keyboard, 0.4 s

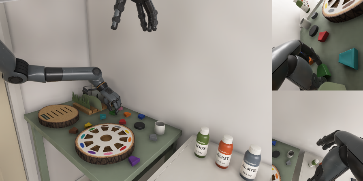R -13 -14 565, 0 100 0, 83 0 55, 96, tips 17 -13 122, 29 106 123, 6 107 125, -18 107 121. L -113 431 886, 17 97 18, -84 5 54, 15, tips 17 -25 123, 26 -69 125, 6 -44 75, -13 -40 66. Camera 453, 1 33 95, 100 -3 0

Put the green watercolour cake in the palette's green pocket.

L> a1 r33 s19 x15 thumb 0 -6 -1 index -1 6 -1 middle 0 0 -4 ring 0 0 -4
